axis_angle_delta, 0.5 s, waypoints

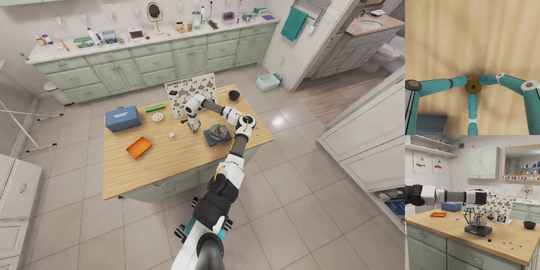R 438 -560 897, 0 0 -100, 44 -90 0, 23, tips 0 -16 199, 16 10 199, -16 10 199. Base. Head -59 58. Camera 57 -71 1838, 27 -45 -85, -85 -52 0

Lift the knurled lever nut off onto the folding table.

position: 0.0 0.0 -0.5; rotation: -0.66 -0.59 -0.45 0.1; gripper: 0.8; thumb: 0.0 0.3 -0.1; index: -0.4 -0.2 0.0; middle: 0.4 -0.2 -0.1
base: 0.0 0.1 0.1
